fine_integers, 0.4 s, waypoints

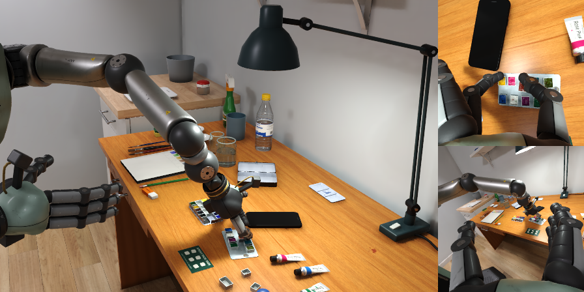R 568 -179 1058, 17 98 -7, 96 -18 -23, 126, tips 0 -75 145, 23 74 147, 0 74 147, -23 74 147. L 758 202 777, 37 39 -85, 45 -87 -21, 25, tips 0 23 145, 23 -102 130, 0 -20 146, -23 -102 130. Camera 983 -681 1375, -30 87 -38, 94 33 1
56792,-17860,105754,-14747,-9787,-11283,12610,0,-7529,14510,2303,7361,14675,0,7361,14675,-2303,7361,14675,75764,20172,77741,-26868,-5712,-6528,2514,0,2268,14480,2303,-10218,12963,0,-2016,14622,-2303,-10218,12963

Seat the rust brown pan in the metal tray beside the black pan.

56798,-17836,105755,-14753,-9799,-11288,12610,0,-7528,14510,2303,7360,14675,0,7360,14675,-2303,7360,14675,75524,19803,78588,-26937,-5761,-6537,2512,0,2225,14468,2303,-10269,12939,0,-2051,14632,-2303,-10269,12939
